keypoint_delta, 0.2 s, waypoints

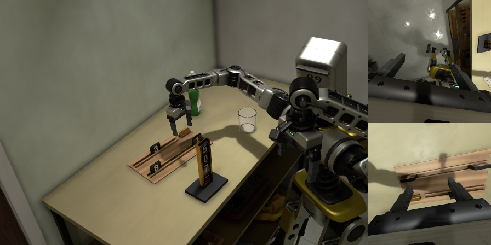R -101 1007 1418, 6 100 -5, -69 0 -72, 82. L 225 679 762, 0 100 0, -39 0 92, 110. Base. Camera 1158, -5 57 82, 100 9 0

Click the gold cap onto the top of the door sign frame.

R498526544498500501495500504 L500500500
